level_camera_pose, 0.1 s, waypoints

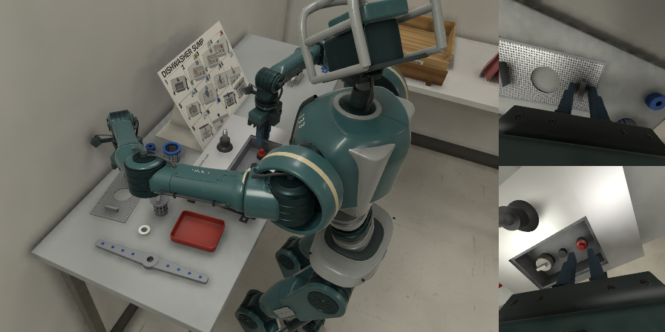R 89 802 962, 0 100 0, 62 0 78, 23. L -310 894 865, 0 100 0, 26 0 97, 26. Base. Camera 913, 4 69 72, 100 -6 0
R522701491500600500562500578023 L423724466500600500526500597026 B500500500

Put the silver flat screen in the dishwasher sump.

L423723466500600500526500597000
